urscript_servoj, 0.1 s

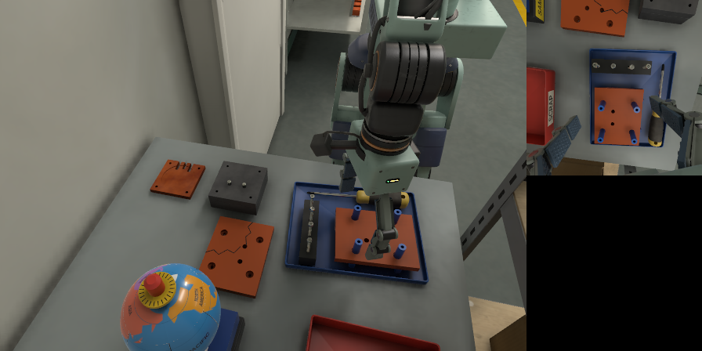R joints 29 45 18 95 -20 42 72, 547 -143 90, 2 -1 -100, -96 -29 -1, 128. Torso joints 397. Base. Camera 902 -241 589, -65 -12 -75, -14 99 -3
servoj([0.4983, 0.7878, 0.3192, 1.6514, -0.3406, 0.7389, 1.2580])
rq_move(19)
set_torso([0.397])
set_base([0.000, 0.000, 0.0000])

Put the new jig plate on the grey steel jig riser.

servoj([0.3975, 0.7666, 0.2539, 1.7029, -0.2810, 0.6990, 1.4964])
